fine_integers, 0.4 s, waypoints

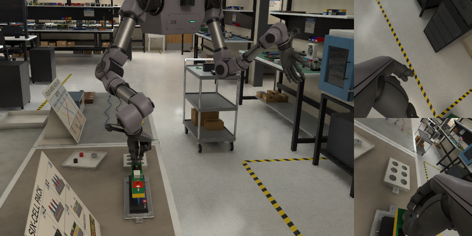R 297 -450 106, 0 0 -100, -52 85 0, 23, tips 15 28 125, 22 66 126, 5 65 125, -11 40 66, -27 38 59. L 526 349 388, 81 -4 -58, 45 -61 66, 96, tips 15 12 123, 26 -105 124, 5 -106 125, -16 -106 122, -40 -102 103. Base. Camera 1371 -1272 672, -69 67 -29, 69 72 2
29711,-44998,10552,8527,-30198,-60,2252,1463,2786,12450,2211,6555,12554,500,6521,12526,-1131,4011,6582,-2706,3766,5937,52622,34859,38839,22203,10698,11083,9600,1500,1202,12307,2592,-10543,12444,500,-10620,12530,-1612,-10640,12166,-3973,-10205,10317,0,0,0

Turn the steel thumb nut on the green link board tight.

29695,-44980,10539,4170,-31105,-55,466,1661,4360,11973,2211,5946,12331,500,5967,12225,-1131,4011,6282,-2706,3766,5737,52622,34863,38844,22203,10699,11085,9600,1500,1195,12310,2592,-10540,12445,500,-10616,12531,-1612,-10642,12165,-3973,-10204,10318,-5,-3,0
